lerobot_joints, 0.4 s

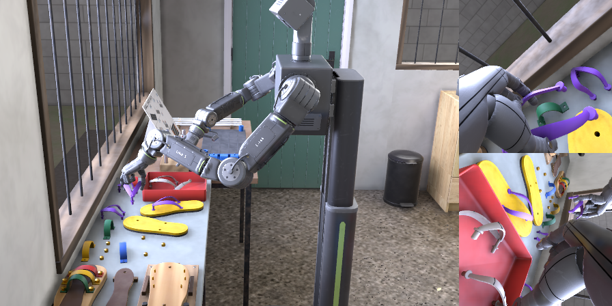R joints 38 62 -67 110 60 -27 -48, 492 -194 136, 56 -6 -83, 11 99 0, 55, tips 13 -7 104, 13 84 105, 5 37 62, -8 34 55, -18 33 50. L joints 35 12 -31 83 6 -76 34, 620 126 153, 1 1 -100, -100 -9 -1, 30, tips 12 -10 103, 13 -67 104, 5 -39 53, -9 -36 47, -19 -35 43. Torso joints 841. Base. Camera 253 1836 894, 2 -94 -34, -100 -3 1
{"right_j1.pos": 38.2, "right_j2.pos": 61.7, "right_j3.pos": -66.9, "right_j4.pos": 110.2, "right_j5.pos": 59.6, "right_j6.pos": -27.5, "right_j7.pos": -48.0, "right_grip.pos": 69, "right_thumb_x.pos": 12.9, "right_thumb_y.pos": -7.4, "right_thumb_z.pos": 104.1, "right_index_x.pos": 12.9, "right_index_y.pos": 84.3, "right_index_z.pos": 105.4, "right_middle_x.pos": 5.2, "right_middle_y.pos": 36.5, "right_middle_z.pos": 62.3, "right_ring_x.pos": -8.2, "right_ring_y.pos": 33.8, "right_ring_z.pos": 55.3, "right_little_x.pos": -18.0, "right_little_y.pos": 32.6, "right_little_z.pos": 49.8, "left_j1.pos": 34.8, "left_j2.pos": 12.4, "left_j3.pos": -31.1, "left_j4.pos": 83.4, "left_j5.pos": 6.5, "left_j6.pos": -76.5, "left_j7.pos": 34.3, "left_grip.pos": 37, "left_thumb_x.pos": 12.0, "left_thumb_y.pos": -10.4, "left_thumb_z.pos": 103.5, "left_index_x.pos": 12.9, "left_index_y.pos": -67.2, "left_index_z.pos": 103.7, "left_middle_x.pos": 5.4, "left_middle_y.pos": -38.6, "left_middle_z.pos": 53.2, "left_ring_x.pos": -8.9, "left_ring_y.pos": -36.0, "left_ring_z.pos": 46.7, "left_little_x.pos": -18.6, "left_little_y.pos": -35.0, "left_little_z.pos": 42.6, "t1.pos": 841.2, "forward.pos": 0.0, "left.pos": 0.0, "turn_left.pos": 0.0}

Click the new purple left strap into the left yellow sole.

{"right_j1.pos": 38.3, "right_j2.pos": 61.6, "right_j3.pos": -67.0, "right_j4.pos": 110.1, "right_j5.pos": 59.6, "right_j6.pos": -27.5, "right_j7.pos": -48.1, "right_grip.pos": 68, "right_thumb_x.pos": 12.9, "right_thumb_y.pos": -7.5, "right_thumb_z.pos": 104.1, "right_index_x.pos": 12.8, "right_index_y.pos": 85.8, "right_index_z.pos": 105.3, "right_middle_x.pos": 5.4, "right_middle_y.pos": 36.2, "right_middle_z.pos": 62.8, "right_ring_x.pos": -8.3, "right_ring_y.pos": 33.9, "right_ring_z.pos": 54.6, "right_little_x.pos": -17.5, "right_little_y.pos": 32.5, "right_little_z.pos": 49.0, "left_j1.pos": 34.9, "left_j2.pos": 12.4, "left_j3.pos": -31.1, "left_j4.pos": 83.2, "left_j5.pos": 6.5, "left_j6.pos": -76.4, "left_j7.pos": 34.3, "left_grip.pos": 18, "left_thumb_x.pos": 14.3, "left_thumb_y.pos": -49.0, "left_thumb_z.pos": 92.6, "left_index_x.pos": 17.5, "left_index_y.pos": -27.6, "left_index_z.pos": 90.0, "left_middle_x.pos": 5.4, "left_middle_y.pos": -38.1, "left_middle_z.pos": 53.1, "left_ring_x.pos": -8.6, "left_ring_y.pos": -35.7, "left_ring_z.pos": 46.8, "left_little_x.pos": -18.2, "left_little_y.pos": -35.0, "left_little_z.pos": 43.0, "t1.pos": 841.2, "forward.pos": 0.3, "left.pos": 32.3, "turn_left.pos": -9.6}
